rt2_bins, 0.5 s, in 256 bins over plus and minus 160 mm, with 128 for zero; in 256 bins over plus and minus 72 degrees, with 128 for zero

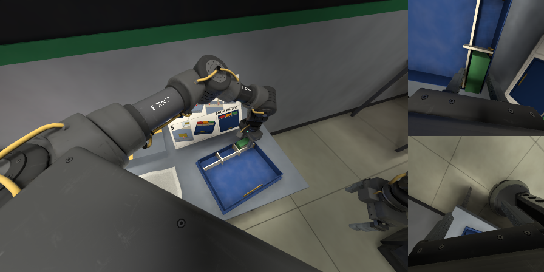R 400 -375 166, 0 0 -100, -100 0 0, 110. L 583 11 61, 0 0 -100, 61 79 1, 50. Base. Head 25 54. Camera 116 30 683, 53 25 -81, 42 -91 0

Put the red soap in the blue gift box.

0 128 128 128 128 128 128 0 117 141 161 128 128 117 140 128 128 128 128 128
